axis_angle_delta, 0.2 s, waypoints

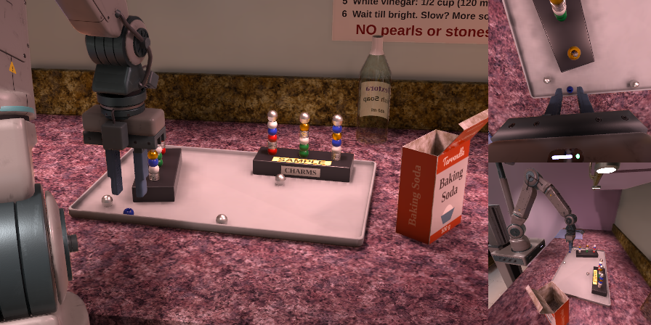R 491 24 52, 0 0 -100, -9 -100 0, 28. Base. Camera -440 -298 494, 91 14 -39, 15 -99 -1

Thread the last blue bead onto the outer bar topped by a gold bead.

position: -0.2 0.2 -0.6; rotation: 0.25 0.63 0.74 0.2
base: 0.0 0.0 0.0
